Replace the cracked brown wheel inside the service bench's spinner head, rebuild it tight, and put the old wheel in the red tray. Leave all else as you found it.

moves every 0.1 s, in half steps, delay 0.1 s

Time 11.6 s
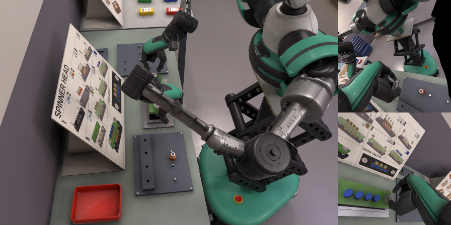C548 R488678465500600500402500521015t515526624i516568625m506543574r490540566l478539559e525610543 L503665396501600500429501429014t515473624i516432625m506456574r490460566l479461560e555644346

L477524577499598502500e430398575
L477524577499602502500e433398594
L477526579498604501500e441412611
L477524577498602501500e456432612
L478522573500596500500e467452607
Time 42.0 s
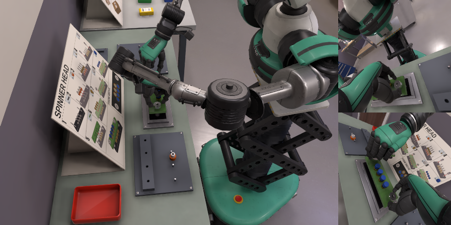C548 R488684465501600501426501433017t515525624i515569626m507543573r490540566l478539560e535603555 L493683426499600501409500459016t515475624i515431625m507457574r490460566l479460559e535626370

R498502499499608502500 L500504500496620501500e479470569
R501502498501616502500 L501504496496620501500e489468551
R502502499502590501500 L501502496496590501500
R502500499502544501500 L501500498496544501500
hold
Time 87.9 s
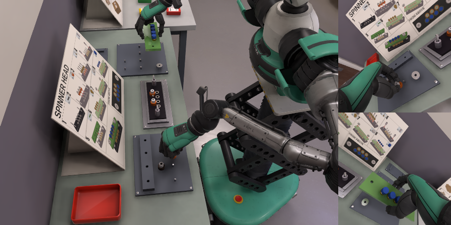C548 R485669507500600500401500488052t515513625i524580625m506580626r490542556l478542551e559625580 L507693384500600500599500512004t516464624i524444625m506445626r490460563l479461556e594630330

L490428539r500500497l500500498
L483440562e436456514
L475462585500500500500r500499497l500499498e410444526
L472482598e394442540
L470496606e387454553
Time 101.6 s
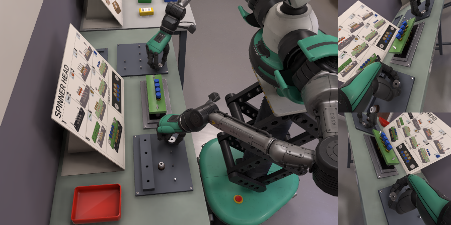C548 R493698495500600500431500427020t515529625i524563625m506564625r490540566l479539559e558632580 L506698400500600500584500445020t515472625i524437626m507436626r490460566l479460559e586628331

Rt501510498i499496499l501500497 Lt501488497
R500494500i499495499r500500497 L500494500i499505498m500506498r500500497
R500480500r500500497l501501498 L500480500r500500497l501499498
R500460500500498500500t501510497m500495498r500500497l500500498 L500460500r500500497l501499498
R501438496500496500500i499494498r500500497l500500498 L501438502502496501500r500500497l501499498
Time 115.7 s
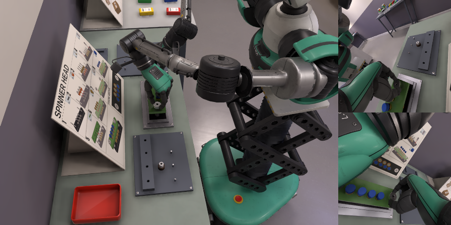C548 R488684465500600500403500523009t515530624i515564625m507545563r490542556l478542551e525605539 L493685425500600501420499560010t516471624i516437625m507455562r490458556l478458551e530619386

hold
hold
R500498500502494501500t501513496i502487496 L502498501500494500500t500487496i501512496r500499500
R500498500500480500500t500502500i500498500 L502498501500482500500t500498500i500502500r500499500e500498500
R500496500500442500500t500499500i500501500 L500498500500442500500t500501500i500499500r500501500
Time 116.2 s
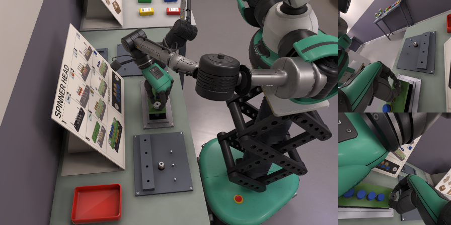C548 R488684465500600500403500526009t515530624i515564625m507545563r490542556l478542551e525605538 L493685426500600500422500563010t516471624i516437625m507455562r490458556l478458551e530619386

R502496501500404500500t500499500i500501500 L500496500502402501500t501501500i501498500r500501500e505510474
R501496502500388500500t499499500i500502500 L500496500502382501500t501501500i500498500
R502494501500390500500t499498500i500502500e543518572 L500494500502378501500t501502500i500498500e521506435
R502496501498404499500t500497500i500502500 L501496498502376501500
R501494498498416499500 L501494496502376501500t500502500i500498500m500501504r500500503l501502502e543498408
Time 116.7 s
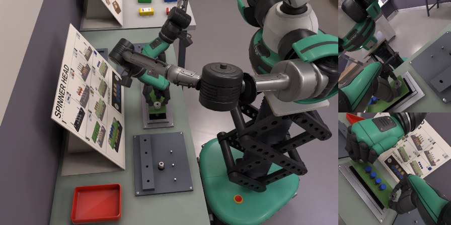C548 R488684465501600501413501450014t515527625i515568626m507545563r490542556l478542551e533609555 L493684426500600499401500485014t516473624i516433626m507455562r490458556l478458551e532621378

R498496499498422499500m500499502r500499502l500499501 L501496498504378501500m500501506r500501504l501502505e554488407
R498496499498424501500m500499504r500500503l501498502 L500496500504378501500t499500500m500500506r500501503l500501504
R500498500498422499500m500499507r500499503l500499502e489558510 L502498501504378501500t499500500i499500500m500500506r500501505l500501503e573480412
R499498502498418499500m500499507r500497504l501499505 L502498499504380501500m499500505
R499500502499408498500m500500502r500499505 L500498500503386503500m499501504r500500504l500500502e568462446
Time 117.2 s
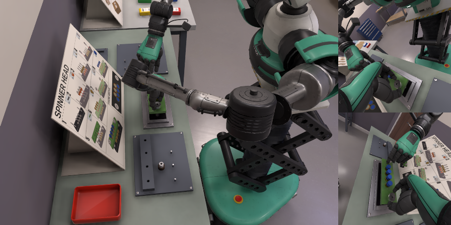C548 R488683465500600501468501405017t515525625i515569626m507543567r490541559l478540553e534616560 L493684426500600499469499405017t515475624i516431626m507456569r490460561l478460555e547618355

R500500500498400499500m500500502l500500503 L500498500503396503500m500500502r500500502l500500502
R500500500498392499500m500500502r500501503l500500502 L502498501503408503500m500500502r500500502
R500500500500388500500m500499503r500500502l500500502e449522418 L504500501503420503500r500500502l501500502e529438508
R500500500500390500500m499500502r500500502 L501498502501430502500
R501502498502396501500m499501502e459504406 L502500501501438502500l501500502e507444527
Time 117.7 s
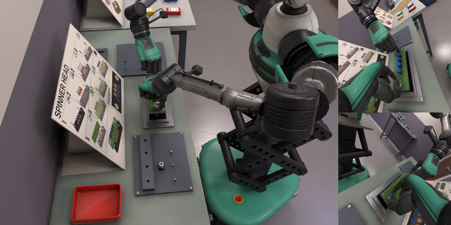C548 R488683465500600500546500411016t515525625i515569626m507543571r490540564l478540558e524627548 L493684426501600500550500413016t515475624i515431626m506456574r490460565l478461558e560605348

R500504500502398501500l500499501e465496406 L502502501500440500500l500500501e501478513
R500502500502396501500 L504502501500436500500e493516496
R498502499504392501500e481492410 L502500501502426501500e480544489
R498502499503386503500m500500501 L498498499501410502500e467544501
R500502500503380503500e494480428 L498502499501394502500
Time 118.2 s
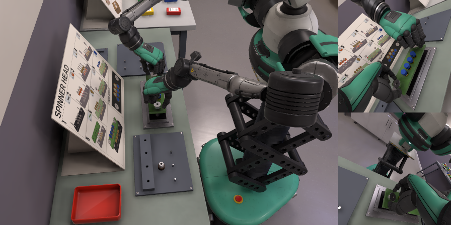C548 R488684465501600498599499487017t515525625i515569626m506543574r490540566l478539560e516627525 L494684426501600500589499455016t515475624i515431626m506456574r490460566l479461560e559602350

R502504501503378503500e498474444 L499504504501384502500
R499502502503388503500 L501502504502390501500
R498502501503432503500 L503502503500432500500
R498500499504474501500 L502502501498474499500
hold
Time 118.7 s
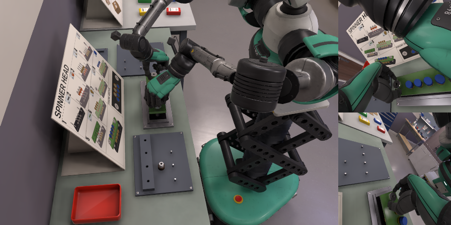C548 R488684465500600499562500578017t515525625i515569626m506543574r490540566l478539560e515623513 L494685426499600501589500546016t515475624i515431626m506456574r490460566l479461560e546604363

hold
hold
L501498502
hold
hold
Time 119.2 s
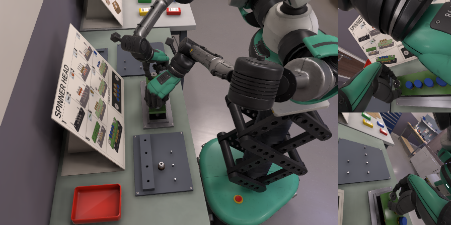C548 R488684465500600500560500580017t515525625i515569626m506543574r490540566l478539560e515623512 L494685426500600500588500548016t515475624i515431626m506456574r490460566l479461560e545604364

R500498500499506502500t500504500i500495500 L500500500500506500500t500497500i500504500
R501498502499512502500t500506500i500493500 L500500500500512500500t500495500i500506500
R501500502500514500500t500506500i500493500e501500504 L500500500500514500500i500506500
R500500500500516500500t500501499i500497499 L502498501500516500500t500499500i500501499
R500500500500516500500t501510497i501491497m500500499r500500499l501500499 L502498501500516500500t500493498i501509497m500500499r500500499l500500499
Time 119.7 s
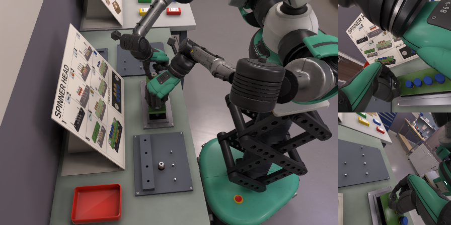C548 R488684465500600500565500576012t515527625i515565626m506543574r490540566l478539560e515623513 L494685426500600500591500542012t515472625i515434626m506456574r490460566l479461560e546604363

R500500500500524500500t502517494i503483494m500500497r500500497l501500497 L502500501500524500500t501485496i503517495m500500497r500500497l500500497e515498483
R500500500498560499500t502517495e500492508 L500500500498558499500t501480493i504524492l501500497
R502500501498596499500t502510498i502490497m500500497r500500497l501500497e503488528 L500500500498594499500i504522492m500500497r500500497
R500498500500616500500t502511498i501489497m500500497r500500497l501501497 L501498498498606499500t501480493i504522492m500500497r500500497l501499498
R500500500500620500500t502513497i501487496m500500497 L502500499498600499500m500500497l501499498
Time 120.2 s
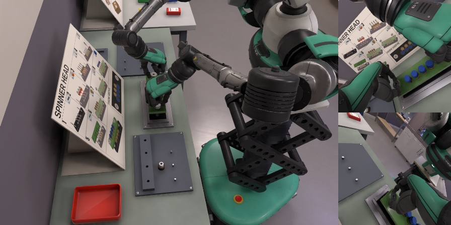C548 R488684465500600500587500550010t514529624i516564625m506543572r490540563l479539557e515622516 L494685426500600499599500510010t516471624i515436625m506456572r490460563l479461557e553605354

R499500502498620499500t502516495i501485495m500500497r500500497l500500498 L500500500500588500500m500500497r500500497l500500498e534530459
R499500502498620499500t502517494i502482494m500500497r500500497l500500498 L500500500501578498500m500500497r500500497l500500498
R500500500498620499500t502519494i503480493m500500497l500500498e536492607 L499500498501574498500
R500500500498620499500t503521493i504478492m500500497r500501498l500501498 L499500498500572500500m500500497r500499497l500499498
R500500500498616501500m500500497 L499500498500574500500
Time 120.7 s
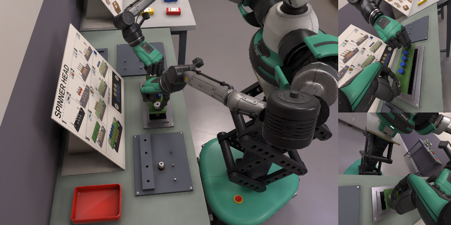C548 R488685465500600501579501438009t515530624i515564625m506544567r491540558l479540553e520623538 L494685426500600499571499429009t516471624i517436625m506456567r491460559l479460553e560611346

R500500500498612501500m500501498l500501499e553470582 L499500498501580498500m500500497
R500500500498606501500m500501498r499501499l500501499 L499500498501590498500m500499498r499499499l500499499
R500500500500598500500 L501500498501600498500
R500500500500588500500 L501500498499606498500e439532550
R500500500499580502500r500502499 L501500498499610498500r500498499
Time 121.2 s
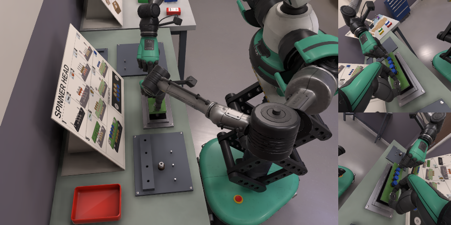C548 R488685465500600501501501400010t515530624i516564625m506545563r490541557l478541551e531615556 L494685426499600500511500401009t516470624i517436625m506455563r490459557l478459552e553623348

R502498501499570502500e519438491 L500500500499610498500e429514578
R502500501500564500500e511462490 L500500500497608497500
R502500499500566500500e500498500 L500500500496610499500
R502498501500574500500e489522501 L500500500496614499500e450492592
R502500501500586500500e477532492 L502500501496618499500
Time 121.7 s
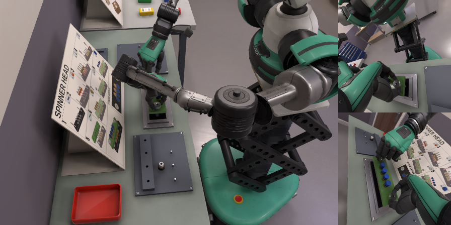C548 R488685465500600501434501425010t515530624i516564625m506545563r490543556l478541551e535604556 L493685426499600501418500443010t516470624i516436625m506455563r490457556l478458551e537626367

R500500500500598500500 L502500501496620499500
R500498500500610500500 L502498501496620499500e482486561
R500498500502618501500 L502498501498620501500e490470545
R500498500502594501500 L502498501498594501500
R502498499502548501500 L502498501498548501500t502479494
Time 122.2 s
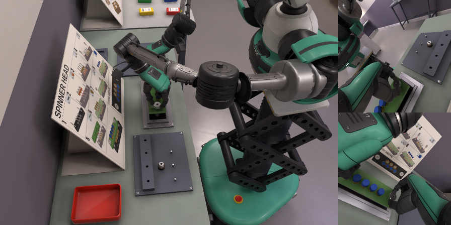C548 R488685465501600499400501505010t516530624i516564625m506545563r490543556l478541551e527606544 L493685426500600501411500546010t516471624i517437625m506455563r490457556l478458551e530622384

hold
hold
hold
hold
hold
R502498501500494500500t501516496i502484495 L500500500500494500500t501484495i501515495
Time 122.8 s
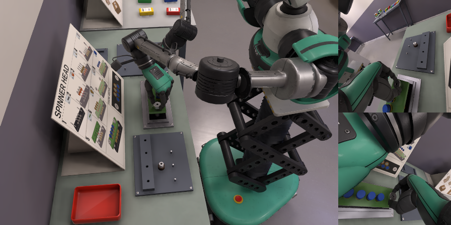C548 R488685465500600500403500526010t516530624i516564625m506545563r490543556l478541551e524606538 L493685426500600500423500563010t516471624i517437625m506455563r490457556l478458551e530621385

R502498501500482500500t500505499i500494499 L500498500500482500500t500495499i500505499
R500498500500444500500t500499500i500501500 L500496500500442500500t500501500i500499500e500508494
R500496500500404500500t500499500 L502496501502402501500t500501500i501499500
R501494502500388500500t499498500i501502500e547516589 L502496501502382501500t501502500i501499500e510512455
R501494502500390500500t499498500i500502500 L501496498502378499500t501502500i501499500
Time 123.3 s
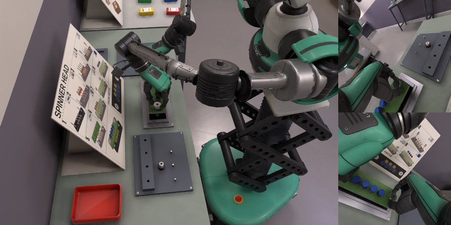C548 R488684465501600500401501488012t516528624i515566626m506545563r490543556l478541551e528608548 L493685426499600500404499529013t516473625i516434626m506455563r490457556l478458551e530622383

R502494501498404499500t499497500i500502500 L499494498502376501500t501503500i500498500e534500420
R500496500498416499500t500498500 L501496498504376501500t500502500
R498494499498424501500 L501496498504378501500e557490403
R498496499498426501500 L501496498504378501500t499500500i499499500m500501505r500501502l500501503
R498498499498424499500m500499505r500498504l500500503 L500496500504380501500m500502507r500502506e573478414
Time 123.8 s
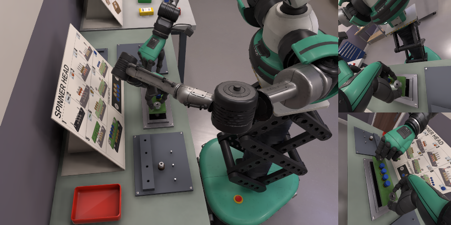C548 R488684465501600501438501422017t516525624i516569626m506545563r490543556l478541551e535612559 L493684426500600499424499435017t517476625i517433626m506455563r490457556l478458551e539623363

R499498502499420498500m500498507r500499503l500499503 L502498501504384501500m500501507
R499498502499412498500t499500500m500498507r500498507l501498506 L502498501503390503500i499499500m500500502r500501503l501502503
R499500502498402499500m500500503r500500504e461538459 L502500501503396503500t499500500m500500502r500500502l501502503e557456465
R500500500498394499500i499500500m500500502r500500504l500500503 L502498501503410503500m500500502r500500502l501501503
R500500500500390500500m500500502r500500502l500500502 L502498501501422502500m500501503r500500502
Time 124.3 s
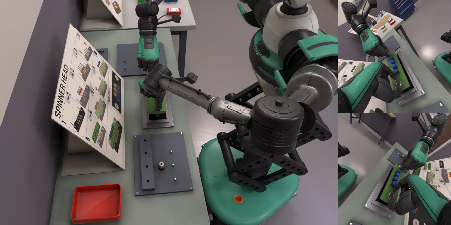C548 R488683466500600501516501401016t515525624i516569626m506542570r490541562l479539557e529622555 L493684426501600499527499404017t516476625i515431626m506457570r490459562l479461556e556615347

R500502500500390500500m500500502r500500502l500500502e451516412 L501500502501430502500m500500502r500500502l500500502e518426519
R498502499500394500500m500500502 L501500502501436502500m500500502r500500502e509432527
R498500499502394501500r500499501 L504500501500436500500l500500502e503470513
R500502500502390501500m500501502r500499501 L504502501502430501500m500499501r500501501e492516498
R501502498501384502500 L500502500501420502500r500501501e479544492
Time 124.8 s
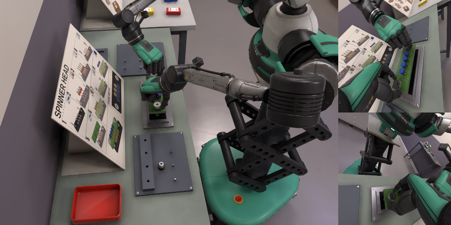C548 R488683466500600499586499449016t515525624i515569626m506542572r490541565l479539559e518627534 L494684426500600500575500434017t515476625i515431626m507457573r490459565l479461559e560601350

R501504498503380503500 L498502499501406502500
R500502500503378503500e495470424 L498500499502392501500
R499504502503378503500e501460442 L499502504502384501500
R499502504503392503500 L501502504499394502500
R499502502504436501500 L503502503498436501500
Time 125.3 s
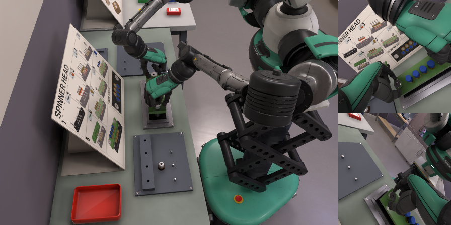C548 R488684465500600498580501559016t515525624i515569626m506543574r490540566l479540559e515622514 L494685426500600501598499521017t515476625i515431626m507456574r490460566l479461560e550604357

L502500501498476499500
R498500499501496502500
R500500500
hold
hold
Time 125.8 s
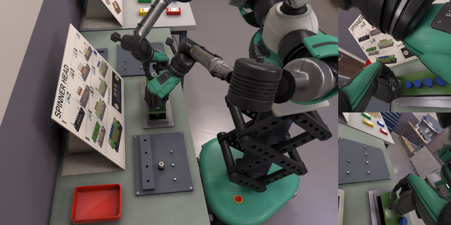C548 R488685465500600500560500580016t515525624i515569626m506543574r490540566l479540559e515621513 L494685426500600500588500548017t515476625i515431626m507456574r490460566l479461560e545604364

R500498500
hold
hold
R500500500500504500500t500501500i500497500 L500500500500504500500t500498500i500502500
R500500500500508500500t500505500i500493500 L500498500500508500500t500494500i500506500
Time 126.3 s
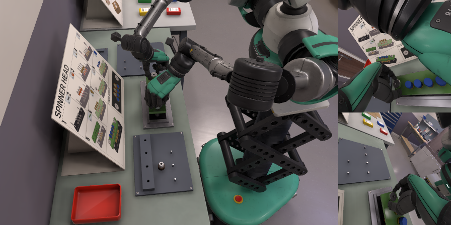C548 R488684465500600500560500580016t515525624i515569626m506543574r490540566l479540559e515621513 L494685426500600500588500548017t515476625i515431626m507456574r490460566l479461560e545604364

R500500500500510500500t500505500 L500498500500510500500i500506500
R500500500500510500500t500505500 L500498500500510500500t500495500i500507500
R502500501500512500500t500504499i501492498 L502500501500512500500t500499499i500504499
R502500501500514500500t502512496i503484495m500500498r500500498l500500498 L502500501500514500500t501491497i502511496m500500499r500500499l500500499
R500500500500516500500t502520493i504478492m500500497r500500497e499500498 L502500501500516500500t501483494i503519493m500500497r500500497l501500497
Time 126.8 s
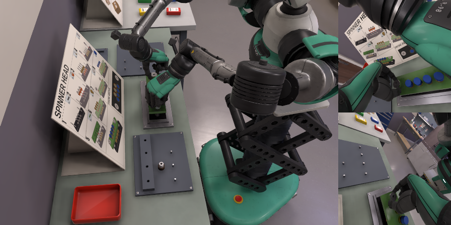C548 R488685465500600500568500573011t515528625i515565626m506543574r490540566l479540559e515622513 L494685426500600500592500539011t515471624i515434626m507456574r490460566l479461560e546605362

R500498500500524500500t503522493i504477492m500500497l501500497 L500500500500524500500t501479493i504523491
R500498500500560500500m500500497r500500497 L500498500500558500500m500500497r500500497l501499497e534508457
R500500500500596500500m500500497r500500497l501501498e501510533 L500498500500592500500i504522492m500500497r500500497l501500497
R500500500500614500500m500500497l500500498 L500498500498604499500m500500497r500500497
R500500500500618500500t505521493m500500497r500500497l500500498e509508575 L501500498498600499500t502479493m500500497r500500497l500500498
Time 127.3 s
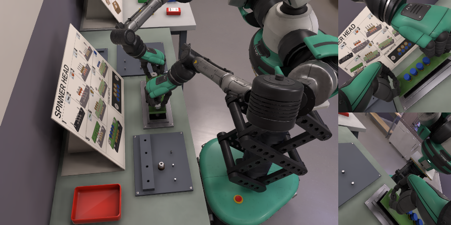C548 R488685465500600501596500529009t513529624i517563626m507543569r490540561l479540555e515623516 L494685426500600500599499489009t515470624i515436625m507456569r490460561l480461555e553606353

R499500502498620499500 L500500500500588500500e532524465
R499500502498620499500t506521493i502479492m500500497r500501497l500501498 L500500500500576500500m500500497r500499497l500499498
R498500501498620499500e536492607 L501500498500572500500
R499500502498620501500 L499498498501574498500m500500497l500499498
R499500502499620502500m500501498r499501499l500501498e552476599 L499500498501578498500
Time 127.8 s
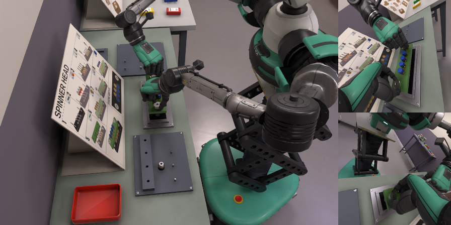C548 R488685465500600501578500438009t514530624i517564626m507543565r490541558l479541553e520624538 L494685426500600499571500429009t515470624i516436625m507456566r491459558l479460553e560612345

R499500502500616500500 L499500498501582498500m500499498r499499499l500499499
R499500502498608499500e549462563 L501500498500592500500
R500500500498598501500t505520494m500501499r500501499 L501500498498602499500
R502500501499586502500 L500500500499608498500r500498499l500499500
R502500501499578502500e525454509 L500500500499612498500e430524570
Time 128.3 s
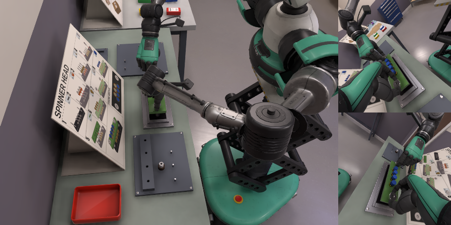C548 R488685465501600500482501402010t515530624i516564626m507545563r490542556l478542551e532615557 L494685426499600500490500401009t515470624i516436625m507455563r490458557l479459551e552623348

R502500501499572502500e516460500 L501500498499614498500
R504500501499568502500e507482498 L500500500497614497500
R504500501500570500500e496504499 L500500500496616499500e442498594
R502500501500576500500 L502500501496618499500e455490591
R502500501502590501500 L502500499496620499500
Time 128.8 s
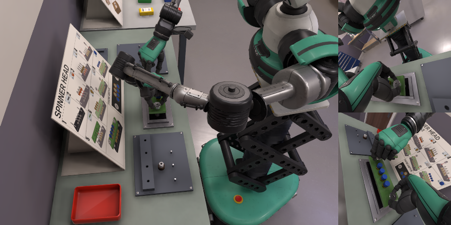C548 R488685465501600499426501433010t516530624i516564626m507545562r490542556l478542551e535608557 L493685426499600501409500457009t515470624i516436625m507455563r490457556l478458551e536626368

R502498499502602501500 L502500499496620501500e472488573
R502498499501612502500 L502498501496620501500e484472560
R502498499501612502500 L502498501496618501500
R502498499502580501500 L502498501496582501500
R502498499502536501500 L502498501496536501500
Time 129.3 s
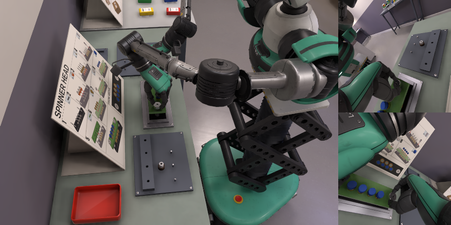C548 R488685465500600499402500519010t516530624i516564626m507545562r490542556l478542551e526606542 L493685426500600502418499557010t516470624i516436625m507455563r490457556l478458551e530622384

hold
Rt505519494i502480493r500501500
Rt504512496i501486495
Rt503509498i500490497
Ri501490497
